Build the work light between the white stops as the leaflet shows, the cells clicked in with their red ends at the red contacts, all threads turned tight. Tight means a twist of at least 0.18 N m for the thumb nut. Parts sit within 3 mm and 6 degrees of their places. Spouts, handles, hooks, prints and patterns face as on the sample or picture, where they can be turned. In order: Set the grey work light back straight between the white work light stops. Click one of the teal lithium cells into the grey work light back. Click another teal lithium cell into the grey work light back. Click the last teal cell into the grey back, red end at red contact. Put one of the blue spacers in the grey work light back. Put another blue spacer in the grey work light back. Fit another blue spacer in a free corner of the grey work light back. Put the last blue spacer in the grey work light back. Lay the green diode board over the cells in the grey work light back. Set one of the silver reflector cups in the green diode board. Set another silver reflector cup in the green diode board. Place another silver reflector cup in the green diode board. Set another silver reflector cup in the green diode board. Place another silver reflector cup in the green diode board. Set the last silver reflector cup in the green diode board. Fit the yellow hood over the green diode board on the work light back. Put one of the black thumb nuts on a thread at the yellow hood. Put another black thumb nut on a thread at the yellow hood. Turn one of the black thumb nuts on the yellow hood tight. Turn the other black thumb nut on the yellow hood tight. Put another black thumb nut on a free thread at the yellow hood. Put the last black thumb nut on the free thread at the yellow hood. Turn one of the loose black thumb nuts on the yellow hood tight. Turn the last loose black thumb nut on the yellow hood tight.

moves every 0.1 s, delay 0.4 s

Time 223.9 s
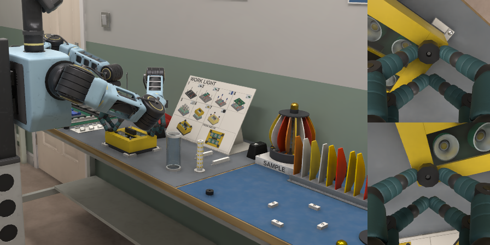C515 R474629707500600500456500590019t518482631i519517631m481506627r481494627e471591633 L430629720500600500404500528019t519518630i519482631m481494627r481506627e363553750

Rt499500500i500501500m500499500r500499500 Lt500499500i500499500m500499500r500499500
Rt500498500i500502500m500502500r500498500 Lt500502500i500498500m500498500r500502500
Rt500496500i500504500m500504500r500496500 Lt500504500i500496500m500496500r500504500
R498498501500488500500t501494500i500506500m500511502r500490502 L498498499500488500500t500505500i500496500m500496500r500505500
R496493503500466500500i500506500m500512503r500488503 L494494499500466500500t500503500
R493490505501446500500t501499500i500505500m500511503r500489503 L490491499500445499500t500501500m500491502r500509502
R491488506501435500500i500501500m500508502r500492502 L488489498500433499500m500490503r500510503e490494501
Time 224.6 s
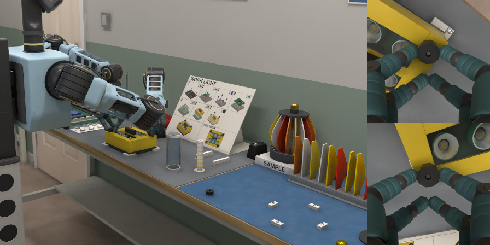C515 R474629707500600500458500591022t518480631i519519631m481507628r481492627e471592633 L430629720500600500404500529023t519519630i519480631m481493627r481507628e363553750

R490490505500431500500 L488491496500429500500m500490503r500509503e491492501
R489494503500429500500t500501500 L489494493500427500500t500501501m500493502r500506502
R489497501500429500500m500502500 L491497491500427500500r500504501
R488499498500429500500r500499500 L493499490500427500500
